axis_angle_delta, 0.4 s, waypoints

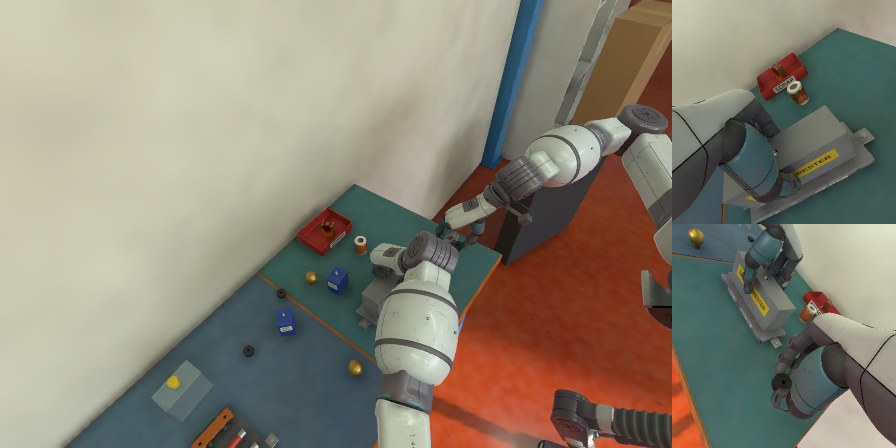R 594 -258 71, 0 0 -100, 94 34 0, 21, tips 21 36 153, 33 79 154, 8 77 154. L 733 -78 67, 0 0 -100, -96 28 0, 29, tips 22 -23 153, 22 -89 154, 9 -56 79. Base. Camera 555 453 923, 35 -57 -74, -90 -42 -10

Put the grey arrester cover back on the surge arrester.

right position: 0.0 0.0 0.0; rotation: 0.91 -0.41 -0.05 0.4; gripper: 0.6; thumb: 0.1 2.1 -0.6; index: -0.1 -1.3 -0.4; middle: 0.0 -0.9 -0.4
left position: -0.1 0.3 -0.1; rotation: 0.44 0.83 0.35 0.1; gripper: 1.4; thumb: 0.2 -2.5 -0.5; index: 0.4 2.2 -0.4; middle: 0.0 0.1 0.1
base: 0.0 0.0 0.0
